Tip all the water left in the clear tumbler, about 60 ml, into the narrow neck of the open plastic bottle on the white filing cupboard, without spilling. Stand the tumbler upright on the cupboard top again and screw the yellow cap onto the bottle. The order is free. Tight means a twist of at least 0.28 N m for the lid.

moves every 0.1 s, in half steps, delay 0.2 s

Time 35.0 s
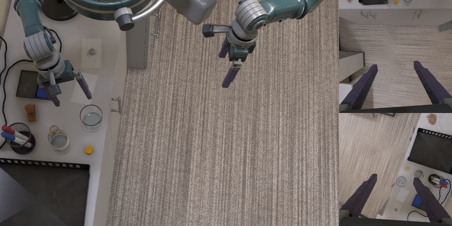C570 R455837378525595481404522483080e429795442 L555811392489599489496511599080e603773428

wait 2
R506502497499498499500
R514508495497498494500
R525512491495496491500
R533516489492494488500
R543518485490492482500e501506504
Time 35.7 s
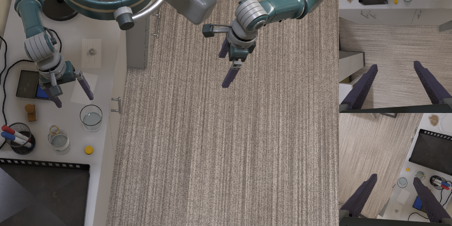C570 R457838378528594480405524482080e429796442 L555811392489599489496511599080e603773428

R553520482487490479500e501506504
R561522481484492477500e503508506
R568522480483492472500e505514506
R572522481482494471500e507518507
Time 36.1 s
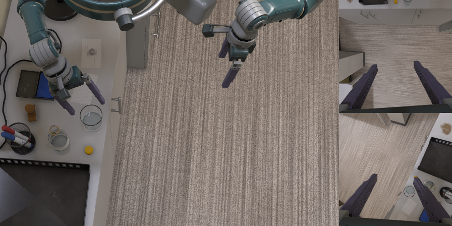C570 R466842374540588475409533474080e430797443 L555811392489599489496511599080e603773428

R573520480480498469500e508520509
R573518480479502468500e508520512
R569518478478506466500e508520512
R565518479475512466500e509522513
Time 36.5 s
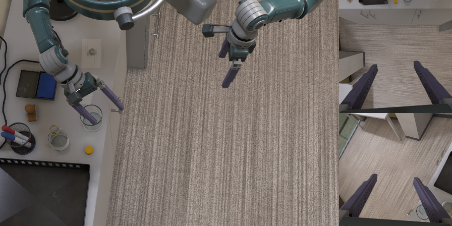C570 R481846370557575467419547466080e431800444 L555811392489599489496511599080e603773428

R558516480476518468500e509522516
R546518483479524471500e512522516
R533522483480528475500e513524515
R519530488483534481500e512522516
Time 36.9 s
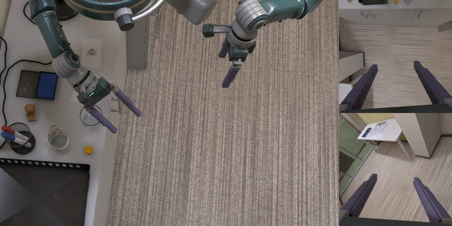C570 R493850366568554450427559464080e432804446 L555811392489599489496511599080e603773428

R505538493487538485500e512520516
R491546502492542491500e512520516
R477554510496544498500e512518516
R469562522500544506500e512518516
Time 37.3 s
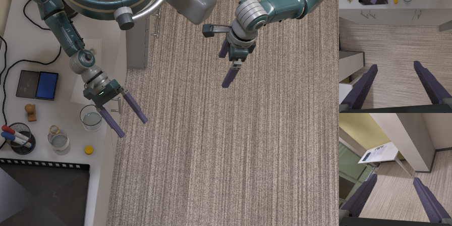C570 R497857364560539430428565475080e435809449 L555811392489599489496511599080e603773428

R461566535502544511500e513516515
R452572548508544517500e512516513
R446570559510542520500e512514513
R445568571513538526500e512514513
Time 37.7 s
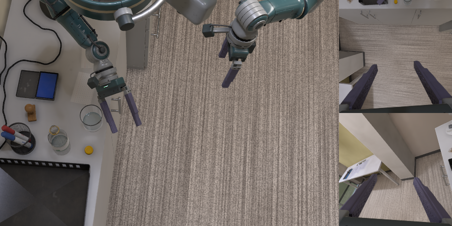C570 R492868369538540416422563495080e438813453 L555811392489599489496511599080e603773428

R446562578515534529500e512512513
R447558585518530532500e512512513
R449548586521528532500e512510513
R453538588521524532500e511510512
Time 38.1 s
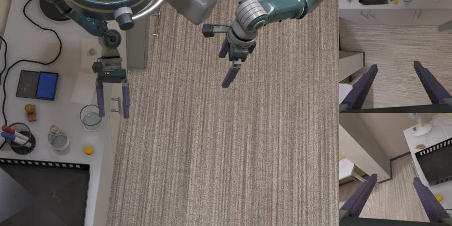C570 R480883385503552415414545525080e440815456 L555811392489599489496511599080e603773428

R457528584520518531500e509508510
R462522577518514529500e508508509
R467514568516512526500e508506509
R471510561514510522500e508506506
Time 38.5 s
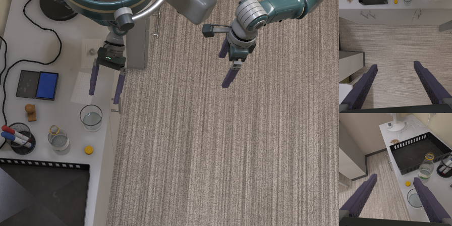C570 R471890402479562424412522542080e442817458 L555811392489599489496511599080e603773428

R478506550512508519500e505504506
R482504537509506513500e504504504
R489502526507504510500e503502503
R492500512
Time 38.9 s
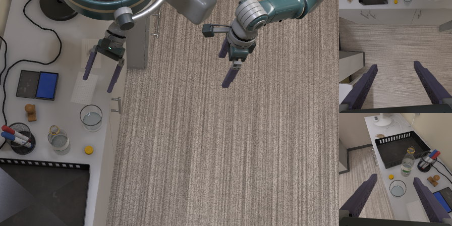C570 R466892413466564431412506548080e443818460 L555811392489599489496511599080e603772428

R498500504
hold
hold
hold
R500502500 L500502500
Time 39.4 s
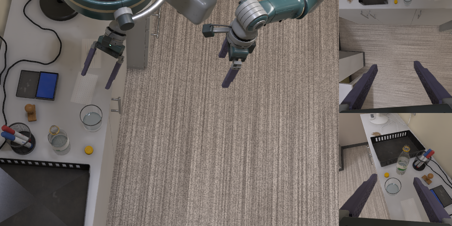C570 R464892417462564433413500550080e444818460 L555811392489599489496511599080e603772429

R500508500e499510499 L500508500e500510500
R501520499e499522499 L500520500e500522500
R501534499e499534499 L500534500e500534500
R500544500e501542501 L500544500e500542500
R499554501e504548502 L500554500e501550501
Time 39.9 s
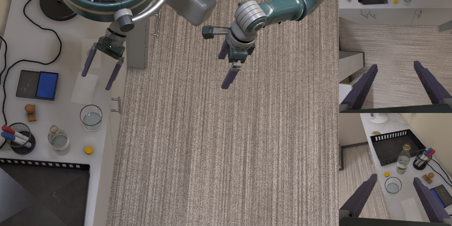C570 R464894417462564433413500550080e444820460 L555813392489599489496511599080e603775429

R500554500e504548502 L500554500e501550501
R500548500e503546500 L500548500e500546500
R500544500e500544500 L500544500e500544500
R500544500e500544500 L500544500e500544500
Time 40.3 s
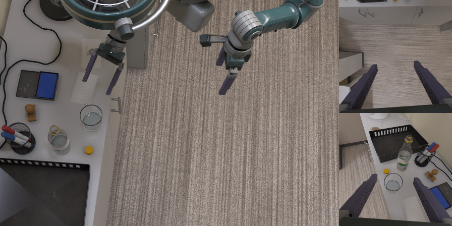C570 R464904416462564433413500550080e445830460 L555823392489599489496511599080e603784429

R500542500e499544499 L500542500e500544500
R500542500e499544499 L500542500e500544500
R500544500e500544500 L500544500e500544500
R500546500e501544501 L500546500e500544500
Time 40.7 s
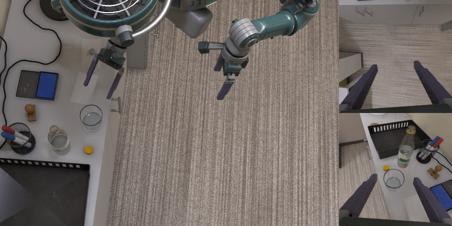C570 R464913416462564433413500550080e445838460 L555832392489599489496511599080e603793429

R500544500e500544500 L500544500e500544500
R500544500e500544500 L501546501e500546500
R500542500e500542500 L500542500e500542500
R500540500e500542500 L500540500e500540500
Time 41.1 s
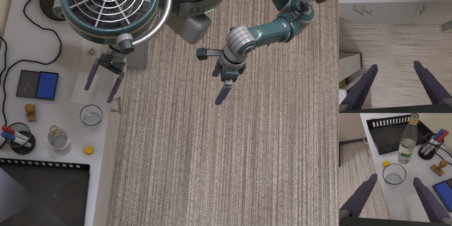C570 R464922416462564433413500550080e445847460 L555841391489599489496511599080e603802429

R500542500e500542500 L500540500e500540500
R500542500e500542500 L500542500e500542500
R500534500e497538500 L500536500e500538500
R500522500e493532498 L500524500e497530500
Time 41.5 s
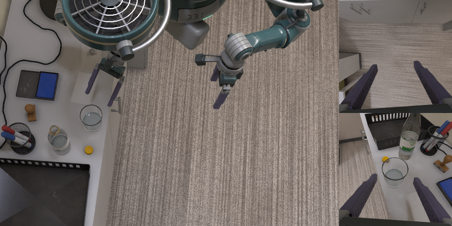C570 R464932416462564433413500550080e445856460 L555851392489599489496511599080e603810429

hold
R500504500
hold
hold
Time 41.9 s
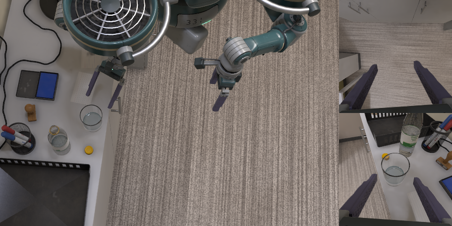C570 R464936416462564433413500550080e444862460 L555855392489599489496511599080e603816428

hold
R495516491
R490534480
R484556464
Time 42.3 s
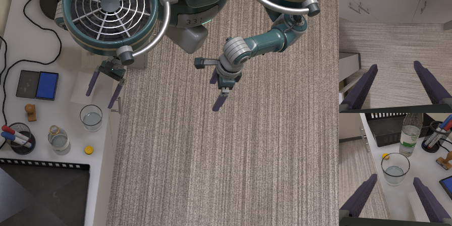C570 R464936416462564433413500550080e444862460 L555855392489599489496511599080e603816428

R480568456
R478562458
R481546466
R483534472
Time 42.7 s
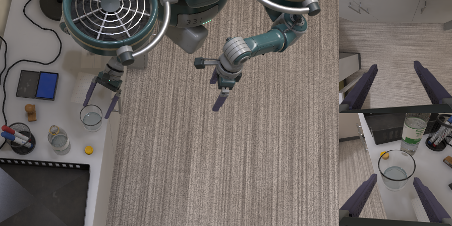C570 R461946410462564433413500550080e448866457 L555855392489599489496511599080e603816428

R486528475
R486524475
R488520478
R494512487
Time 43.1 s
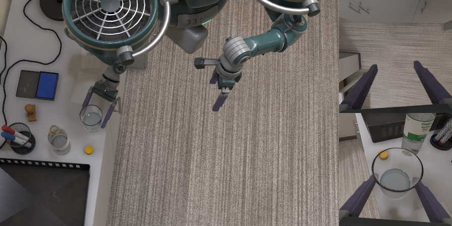C570 R457954403462564433413500550080e451869454 L555855392489599489496511599080e603816428

R497506497501498501500
hold
R500500500500500500495
hold
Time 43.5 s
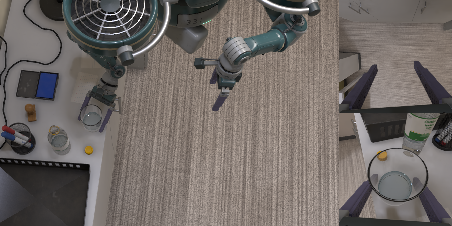C570 R456956401462564433413500549080e453870452 L555855392489599489496511599080e603816428

R500500500500500500495
R500500500
R500500500500500500495
hold
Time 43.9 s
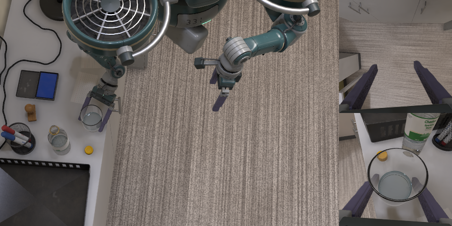C570 R456956401462564433413500549075e453870452 L555855392489599489496511599080e603816428

R500500500500500500495
R500500500
hold
R500500500500500500504
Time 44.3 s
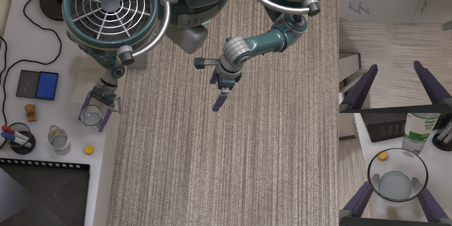C570 R456956401462564433413500549075e453870452 L555855392489599489496511599080e603816428

hold
hold
R500490497497502497500
R502480496496502493500
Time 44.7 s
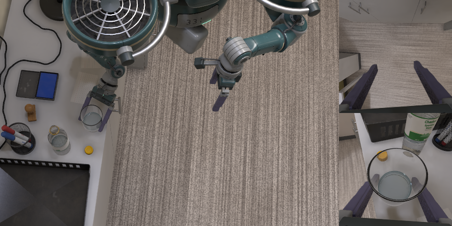C570 R456956401462564433413500549074e453870452 L555855392489599489496511599080e603816428

R500464492491504490500
R501452489487504485500
R500434479483506481500
R499422469481508476500
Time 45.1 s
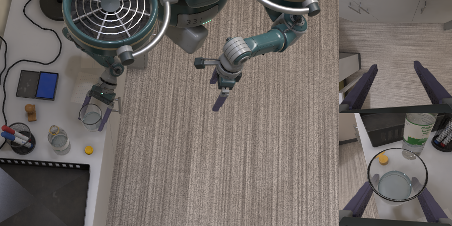C570 R456952400464564432414507551074e450868453 L555855392489599489496511599080e603816428

R499414457479510473500
R500410449477510472500
R496410442477510472500
R493412436477510472500
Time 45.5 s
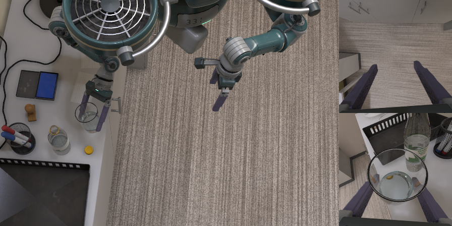C570 R456936393471560425420528553074e440859452 L555855392489599489496511599080e603816429

R491418433477510472500
R488424433477508472500
R482434433477508472500
R478440434477508472500
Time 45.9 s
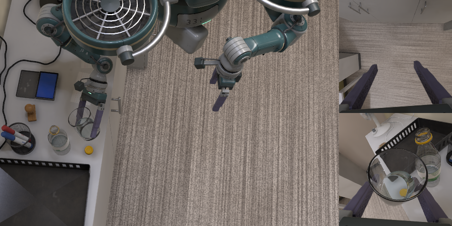C570 R455919381477553419432551553074e433849447 L555855392489599489496511599080e603816429

R475454439479510473500
R473466449480508475500
R475480460481506479500
R476488470485506484500
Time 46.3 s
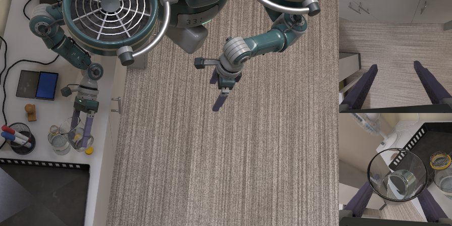C570 R450908368481545413447570547074e430841442 L555855392489599489496511599080e603816429

R481494479491504487500
R487496485495502491500
hold
hold
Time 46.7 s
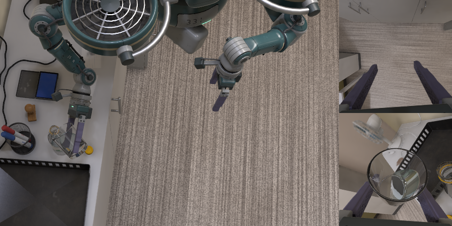C570 R446906363483539409456580542074e430841441 L555855392489599489496511599080e603816428

R500498500
hold
hold
hold
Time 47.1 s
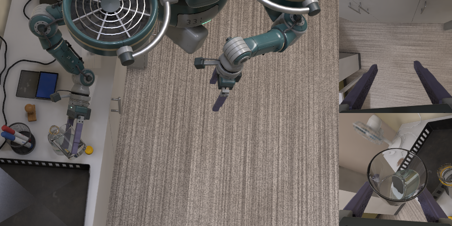C570 R446906362484538409458581541074e430841441 L555855392489599489496511599080e603816428

hold
hold
hold
hold
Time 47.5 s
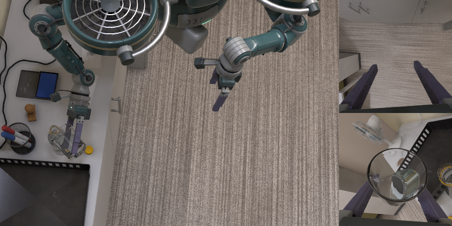C570 R446906362484538409458581542074e430840441 L555855392489599489496511599080e603816428

R494498503493502495500
R490496507488502489500
R487498509484500485500
R490498509487500485500
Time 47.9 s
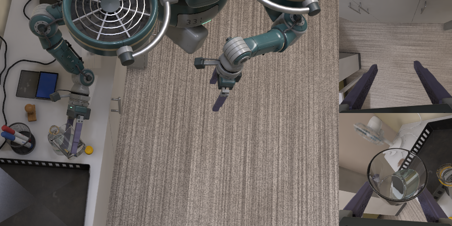C570 R445906362484536408460583539074e430841442 L555855392489599489496511599080e603816428

R491498508488500487500
R494494505489502488500
R497494503489500491500
R499494501490500492500
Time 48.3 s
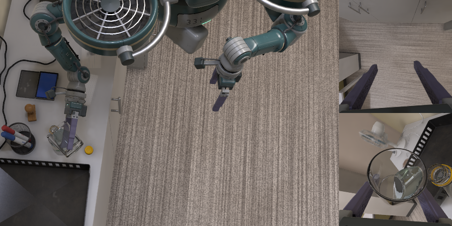C570 R443906364487530405467589532074e430842445 L555855392489599489496511599080e603816428

R499494501493500493500
R499494501495500494500
R497494500495500494500
R499494499493500495500
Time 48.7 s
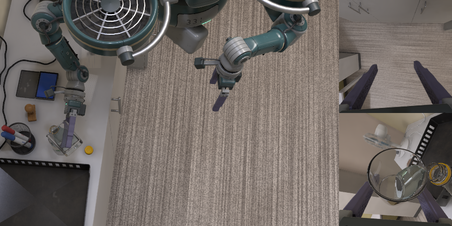C570 R443905364489524404474593526074e430844446 L555855392489599489496511599080e603816428

hold
R500496500497500497500
R499496501497500497500
R499496501496500496500
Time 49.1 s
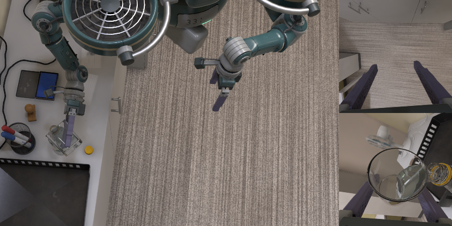C570 R443904364489521403476594523074e431845447 L555855392489599489496511599080e603816428

hold
R500496500497500497500
R500496500497500497500
R500496500497500497500
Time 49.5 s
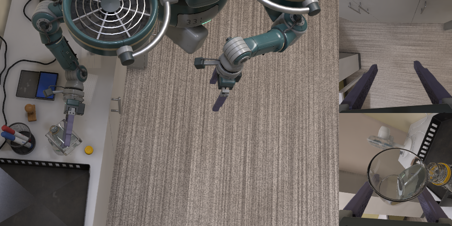C570 R442903364490520402478595521074e431845447 L555855392489599489496511599080e603816428

R499496499496500498500
R499496499496500498500
R500496500496500496500
R500496500
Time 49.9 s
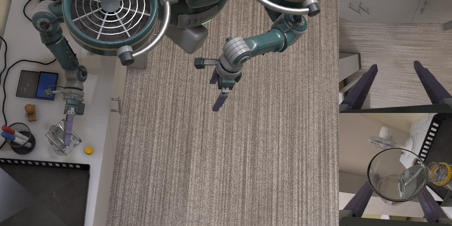C570 R442903364490517402480596519074e431845447 L555855392489599489496511599080e603816428

R500496500497500497500
R499496499496500498500
R500496500495500497500
R500496500496500496500
